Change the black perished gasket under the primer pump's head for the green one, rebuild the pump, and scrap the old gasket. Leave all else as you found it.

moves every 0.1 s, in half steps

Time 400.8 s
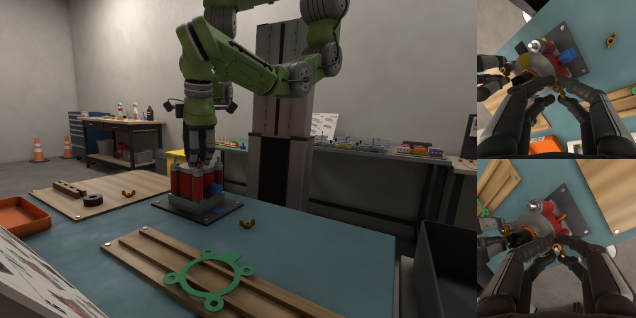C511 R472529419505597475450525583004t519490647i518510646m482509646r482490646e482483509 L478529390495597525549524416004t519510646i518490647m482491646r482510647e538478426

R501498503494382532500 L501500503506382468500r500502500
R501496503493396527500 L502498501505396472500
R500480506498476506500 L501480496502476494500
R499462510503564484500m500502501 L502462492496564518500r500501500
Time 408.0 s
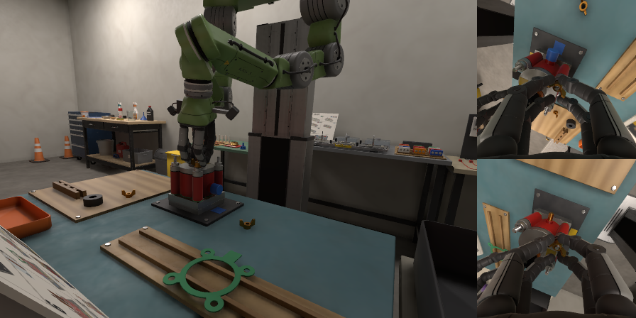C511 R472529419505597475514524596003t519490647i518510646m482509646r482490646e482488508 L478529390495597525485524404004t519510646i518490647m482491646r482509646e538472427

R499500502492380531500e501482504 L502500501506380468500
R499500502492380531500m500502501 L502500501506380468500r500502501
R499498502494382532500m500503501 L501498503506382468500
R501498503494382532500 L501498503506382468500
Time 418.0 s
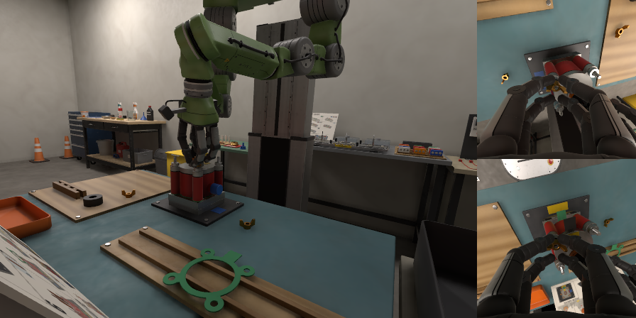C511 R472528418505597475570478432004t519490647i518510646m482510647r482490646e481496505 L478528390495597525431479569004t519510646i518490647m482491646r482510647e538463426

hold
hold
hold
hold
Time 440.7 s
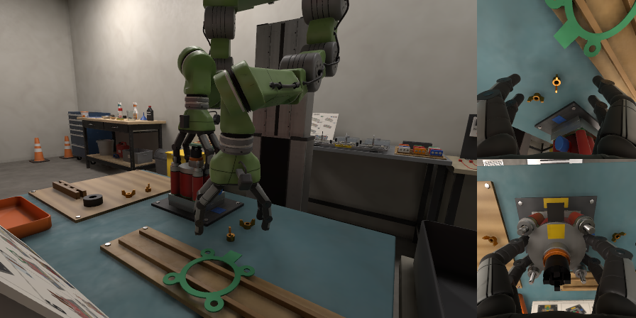C511 R475537404500600500583500445076t519454647i518545646m482544647r482455647e480487480 L500554361497599514402500481114t519565647i518435647m482436647r482564647e542474416

Rt499518498i500472496r500528496
R499502504t499513499i500479498m500480497r500522497
Rt499510500i500485499m500485499r500516499
Rt500507500i500489499m500489499r500512499
Rm500489499
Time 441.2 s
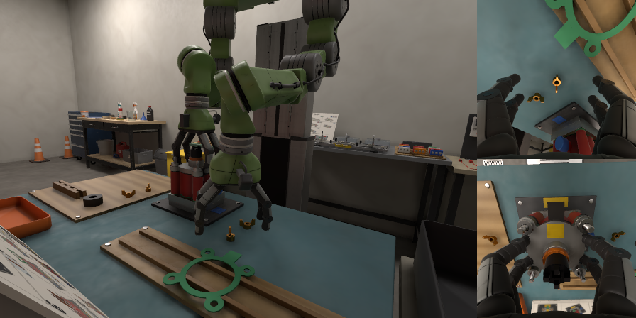C511 R475537404500600500583500445074t519454647i518544646m482544647r482455647e480487480 L500554361497599514402500481114t519565647i518435647m482436647r482564647e542474416

Rt500513499i500480498m500480498r500520498
Rt499519497i500472495m500472495r500529495
Ri500471495m500471495
R501502504i500472495m500472495
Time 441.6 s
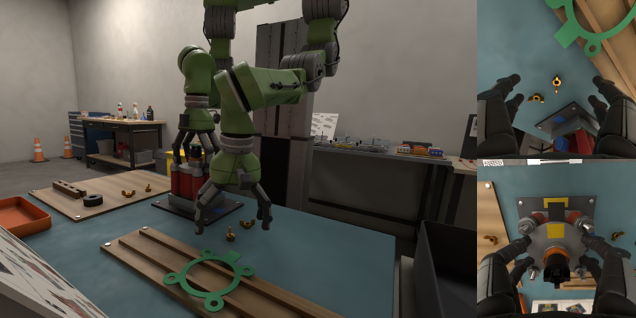C511 R475536404500600500583500445072t519456646i518543646m482543646r482456646e480487480 L500554361497599514402500481114t519565647i518435647m482436647r482564647e542474416

R501494503t500517498i500475496m500475496r500526496
R499486502t500514499i500478497m500478497r500522497
R499482502t500509500i500484499m500484499r500516499
R499482502t499506500i500489499m500489499r500511499
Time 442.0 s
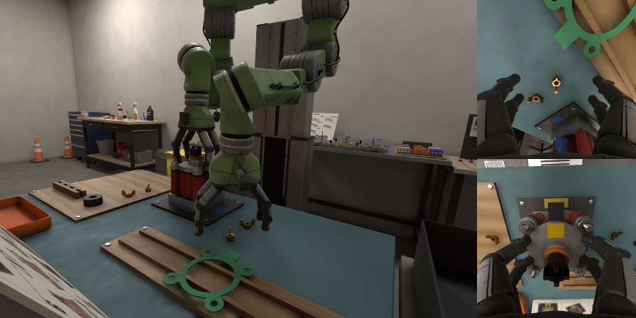C511 R475535404500600501583500445073t519455647i518544647m482544647r482455647e480487480 L500554361497599514402500481114t519565647i518435647m482436647r482564647e542474416

R501486503t499510499i500484498m500484498r500517498
Rt499516498i500475496m500475496r500525496
R499494502t499521497i500469494m500469494r500531494
Rm500468494
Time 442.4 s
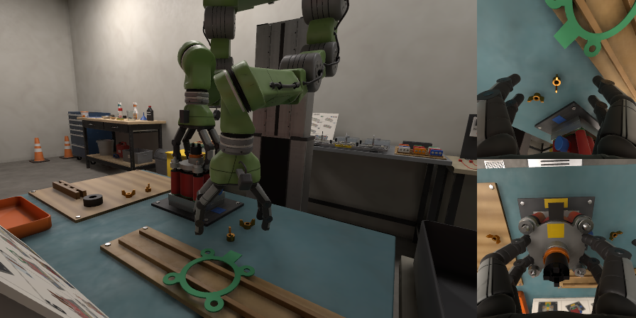C511 R475534404500600500583500445075t519454646i518545646m482545647r482454646e480486480 L500554361497599514402500481114t519565647i518435647m482436647r482564647e542474416

R499494502r500532494
R501490503
R501484503
R499476502
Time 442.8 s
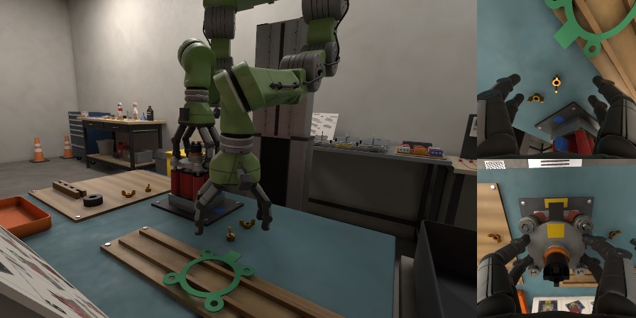C511 R475532404500600500584500445077t519453646i518546646m482546647r482453646e480486480 L500554361497599514402500481114t519565647i518435647m482436647r482564647e542474416

R499470502
R501462503
R501460503
R501464503
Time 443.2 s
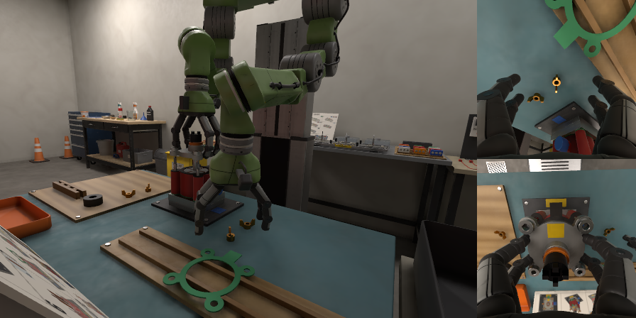C511 R475525404500600500583500445077t519453646i518547646m482546647r482453646e480483479 L500554361497599514402500481114t519565647i518435647m482436647r482564647e542474416

R501472503
R501476503
R499480502
R499480502
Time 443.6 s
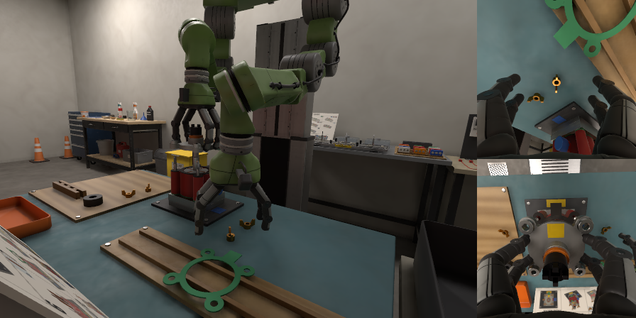C511 R475521404500600500583500445077t519453646i518547646m482546647r482453646e480481478 L500554361497599514402500481114t519565647i518435647m482436647r482564647e542474416

R499482502
R501486503
hold
hold
hold
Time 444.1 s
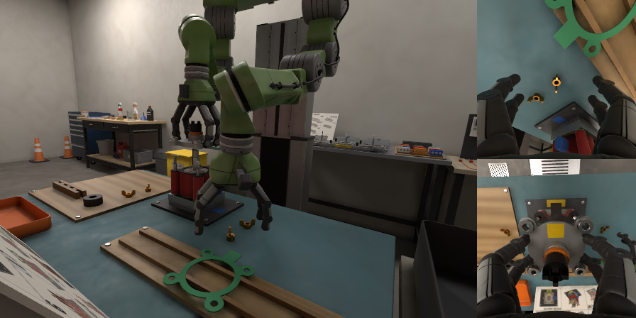C511 R475519404500600500583500445077t519453646i518547646m482546647r482453646e480480478 L500554361497599514402500481114t519565647i518435647m482436647r482564647e542474416

R479496501 L498484508498506499500t500494500i500505500m500504500r500496500
R456496498 L496468513497514501500
R430496496 L494448519496522501500i500505500m500504500r500496500
R413496495 L493436523494528500500t500501500m500501500r500499500e503474522
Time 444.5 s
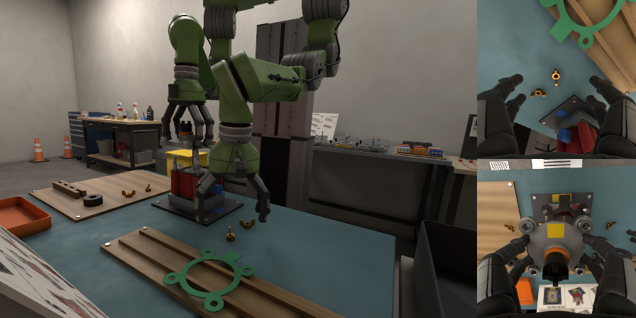C511 R467520404500600500584500445077t519453646i518547646m482546647r482453646e477479477 L499548363498599512401499490103t519559647i518440647m482439647r482561647e543473419

R405494494i501467495m501467494r501533495 L491426527494532500500t500495501i500511502m500510502r500490502
R403496493i501467495m501467494r501533495 L491424529496534501500t500499500i500501500m500502500r500498500
R404498492i501467495m501467494r501533495 L489426528496534501500t500495501i500510501m500509501r500491501
R406502492i501467495m501467494r501533495 L488430530496534501500t500502499i500496499m500497499r500503499
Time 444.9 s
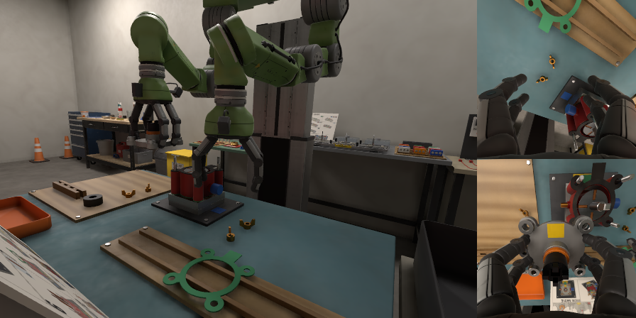C511 R446520402501600500583500445077t519453646i518547646m482546647r482453646e470477472 L497533368500600507401499514095t519557647i518445647m482445648r482555648e544467425

R408510493i501467495m501467494r501533495 L484438535496534501500e501488521
R410522493i501467495m501467494r501533495e461492477 L479446544496534501500e501504523
R413536495i502467495m502467494r502533495e477490486 L467458563496530501500e498516527
R422546495i502467495m502467494r502533495e480490491 L455468580496524501500e494510530
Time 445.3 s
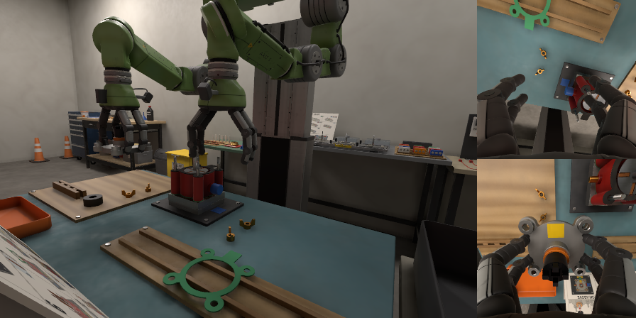C511 R427525400501600500584500445077t519453646i518547646m482546647r482453646e462475467 L492521377500600503407499537101t519559646i518442647m482442647r482558647e545467431

R430560496i502467495m502467494r502533495 L448486588498520499500
R437564494i502467495m502467494r502533495 L445494589498518499500
R445566495i502467495m502467494r502533495 L449500584498516499500
R455560496i502467495m502467494r502533495 L454500577499516502500
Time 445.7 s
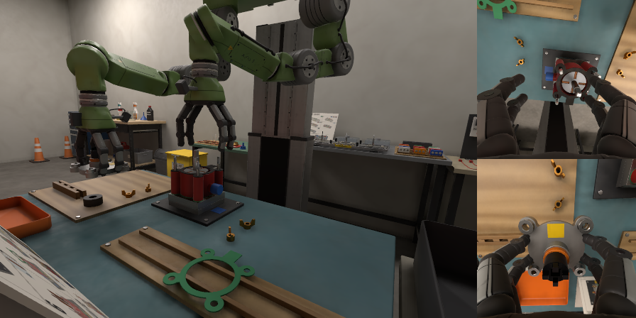C511 R413539399501600501583500445077t519453646i518547646m482546647r482453647e454476463 L481519395501600500413501550101t519559646i518442647m482442647r482558647e544468437

R472554497i502467495m502467494r502533495 L465500560499512502500
R488550498i502467495m502467494r502533495 L480500542499508502500
R498544499i502467495m502467494r502533495 L493498521
R504536501i502467495m502467494r502533495
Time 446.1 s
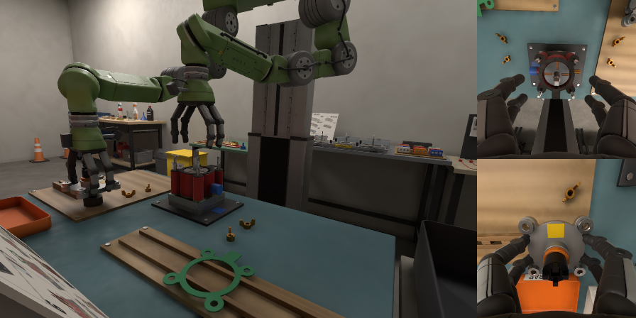C511 R408551398501600500583500445077t519453646i518547646m482546647r482453647e451477461 L475520404500600499417501555101t519559646i518442647m482442647r482558647e543468440

R506524502i502467495m502467494r502533495 L502498501502500501500
R504514499i502467495m502467494r502533495
Ri502467495m502467494r502533495
R503502503t499517499i502475497m502475497r502525497
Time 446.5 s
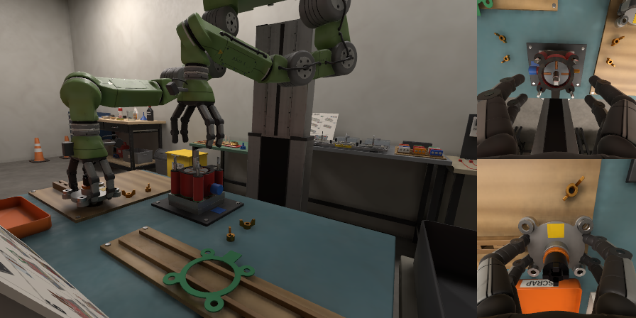C511 R408555398500600500583500445078t520453646i518547646m482546647r482453646e451478461 L475519404500600500417500555101t519559646i518442647m482442647r482558647e543468440

R503502503t499506500i501491500m501491500r501509500
Rt500499500i500501500m500501500r500499500
Rt500499500i500501500m500501500r500499500
Rt500498500i500501500m500501500r500499500
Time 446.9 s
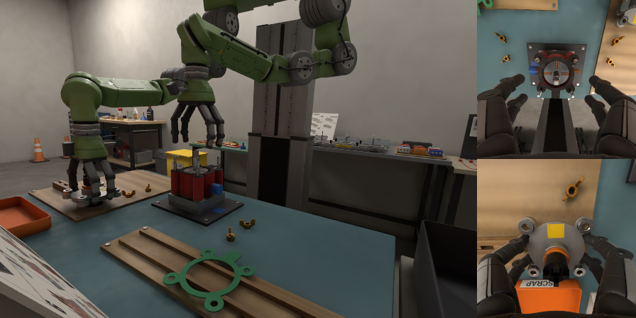C511 R408555398500600500583500445082t520451646i518549646m482549647r482451646e451478461 L475519404500600500417500555101t519559646i518442647m482442647r482558647e543468440

Rt500498500i500502500m500501500r500498500
Rt500495500i500505500m500505500r500495500
Rt499493500i500508500m500508500r500492500
Rt499495500i500506500m500506500r500495500
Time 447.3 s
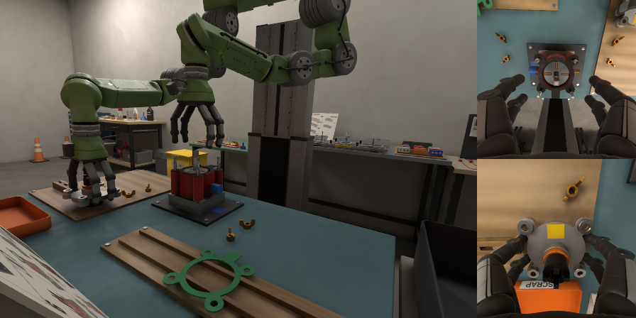C511 R408556398500600500583500445091t519446646i518554646m482553647r482446647e451478461 L475520404500600500417500555101t519559646i518442647m482442647r482558647e543468440

Ri500503500
hold
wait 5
R504496501
hold
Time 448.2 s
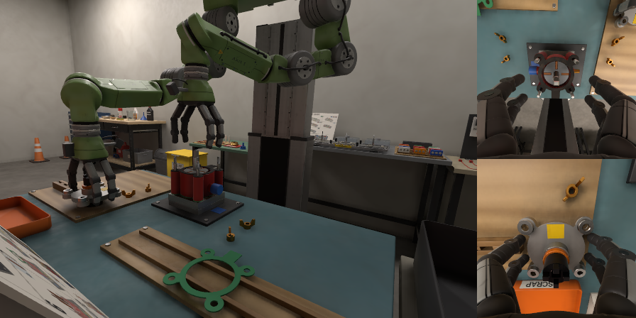C511 R408555398500600500583500445096t519444646i518556646m482556647r482444647e451478461 L475519404500600500417500555101t519559646i518442647m482442647r482558647e543468440

hold
hold
L503522503
L505544504
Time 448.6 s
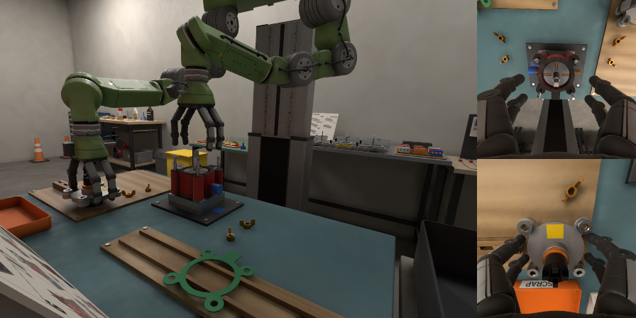C511 R408555398500600500583500445096t519444646i518556646m482556647r482444647e451478461 L475523404500600500417500555101t519559646i518442647m482442647r482558647e543469440

L505558504
L504558501
L504554501
L504544501
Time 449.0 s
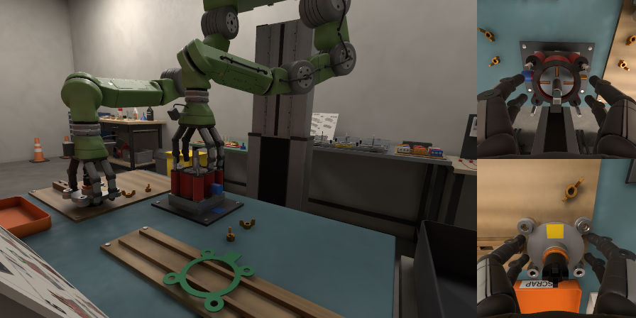C511 R408555398500600500583500445096t519444646i518556646m482556647r482444647e451478461 L475534404500600500417500555101t519559646i518442647m482442647r482558647e544475440

L502528501
L501514503
hold
L502502501
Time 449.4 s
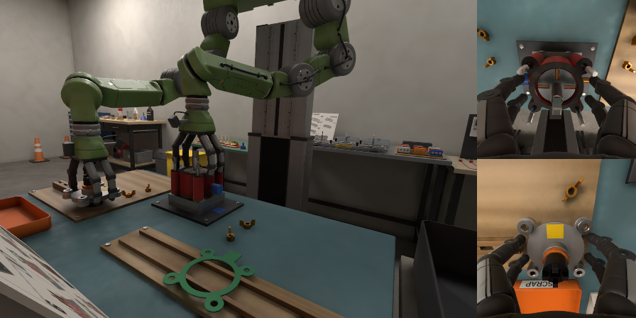C511 R408555398500600500583500445096t519444646i518556646m482556647r482444647e451478461 L475538405500600500417500555101t519559646i518442647m482442647r482558647e544476440

L502500501
hold
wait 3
L502500501
L502504501t500495500i500503500m500501499r500498499
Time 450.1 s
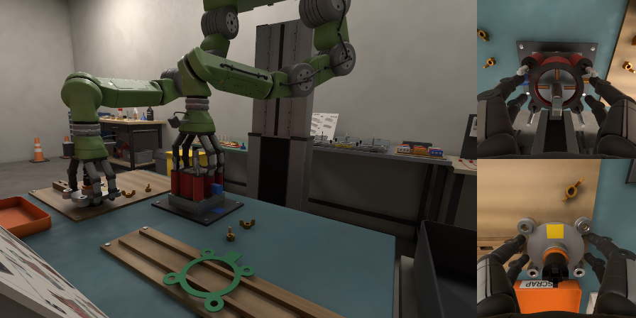C511 R408555398500600500583500445096t519444646i518556646m482556647r482444647e451478461 L475538404500600500417500555101t519559646i518442647m482442647r482558647e544477440

Lt500492500i500505500m500507499r500493499
Lt500494500i500505500m500510500r500491500
Li500505500m500505500r500494500
L504498501i500505500m500504500r500496500
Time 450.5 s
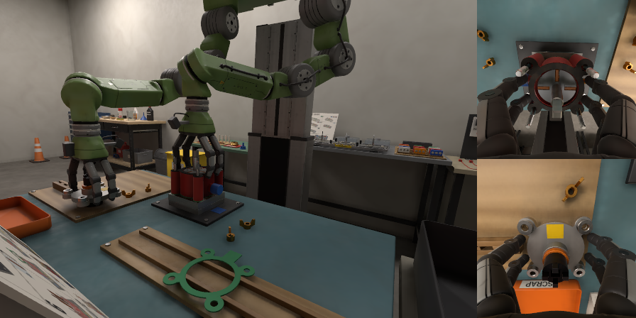C511 R408555398500600500583500445096t519444646i518556646m482556647r482444647e451478461 L475538404500600500417500555088t519552646i518448647m482450647r482550646e544477440

Lt500499500i500505500r500498500
Lt500498500m500502500
Lt500501500i500501500
Lt500498500i500506500m500506500r500493500
hold
Lt500496500i500506500m500507500r500492500
hold
L502496501i500506500
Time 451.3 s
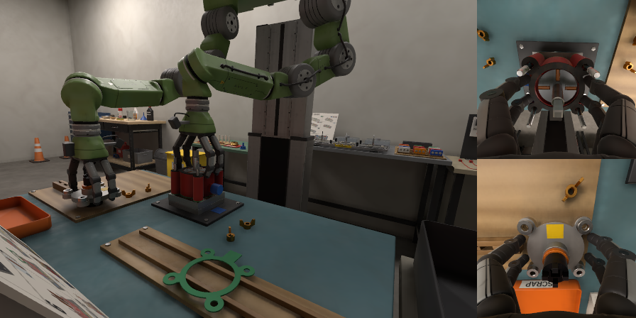C511 R408555398500600500583500445096t519444646i518556646m482556647r482444647e451478461 L476538404500600500417500555082t519550646i518452646m482452646r482549646e544477440

L502494501
L501492503
L501492503
L502494501
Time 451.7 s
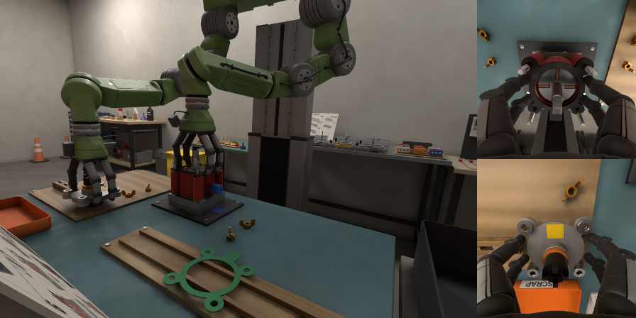C511 R408555398500600500583500445096t519444646i518556646m482556647r482444647e451478461 L475537404500600500417500555082t519550646i518452646m482452646r482549646e544476440

L502496501
hold
hold
hold
L502494501t500498500i500505500r500493500
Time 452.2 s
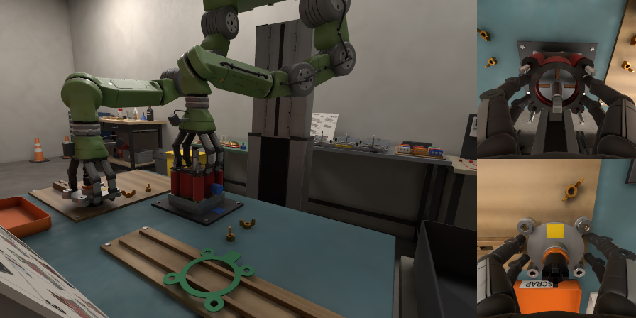C511 R408555398500600500583500445096t519444646i518556646m482556647r482444647e451478461 L475537404500600500417500555082t519550646i518452646m482452646r482549646e544476440

L502490501
L502488501m500505500
L504486501
L504484501
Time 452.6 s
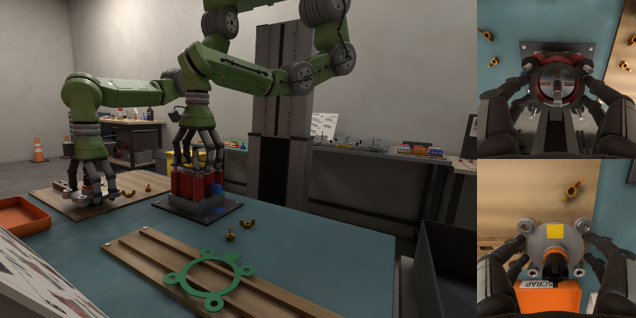C511 R408555398500600500583500445096t519444646i518556646m482556647r482444647e451478461 L476534404500600500417500555082t519550646i518452646m482452646r482549646e544475440

L501484503t500499500i500504500r500494500
L501490503
hold
hold
L503496499500498500500
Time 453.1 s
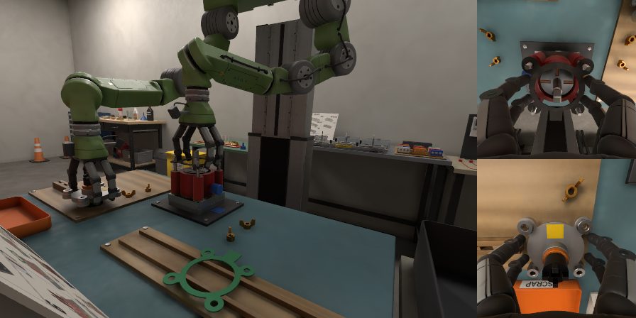C511 R408555398500600500583500445096t519444646i518556646m482556647r482444647e451478461 L475533404500600500417500555082t519550646i518452646m482452646r482549646e544475440

L503492499
L502488501
L502484501
L501482503
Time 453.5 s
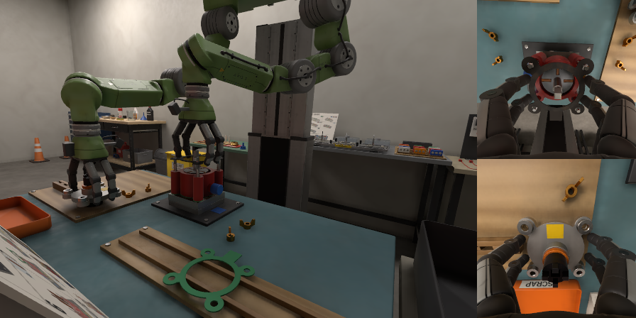C511 R408555398500600500583500445096t519444646i518556646m482556647r482444647e451478461 L475530404500600500416500554082t519550646i518452646m482452646r482549646e544474440

L501484503
hold
L502496501
hold
hold
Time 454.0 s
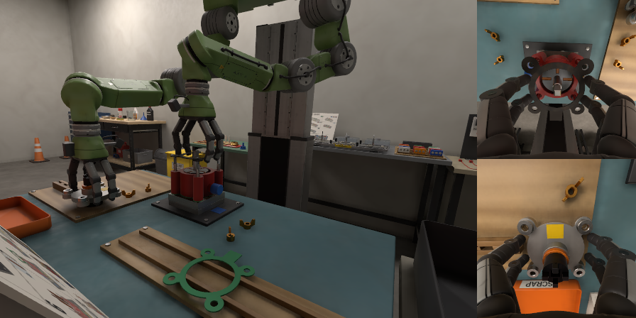C511 R408555398500600500583500445096t519444646i518556646m482556647r482444647e451478461 L475529404500600500416500555082t519550646i518452646m482452646r482549646e544473440

L502474501
L501452496
L497452476500494500500
L493466449500488500500
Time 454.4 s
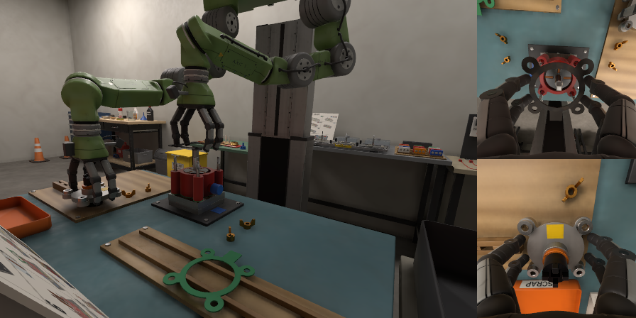C511 R408555398500600500583500445096t519444646i518556646m482556647r482444647e451478461 L475521401500600500415500552082t519550646i518452646m482452646r482549646e542470439

L488480422499484502500
L484494400497478501500
L482506393497476501500
L482516393497476501500
